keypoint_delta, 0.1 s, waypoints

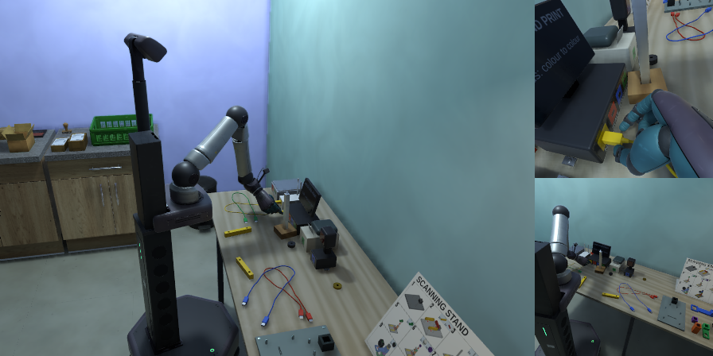R 91 1051 1844, 70 70 17, 19 5 -98, 10, tips 11 31 123, 15 66 126, 7 45 63, -10 43 57, -22 41 52. Base. Camera 1096, 1 43 90, 100 -2 0

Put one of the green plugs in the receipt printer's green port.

R461484506517489490515486475t502494500i500503499m500499508r500498507l501498506 B500500500
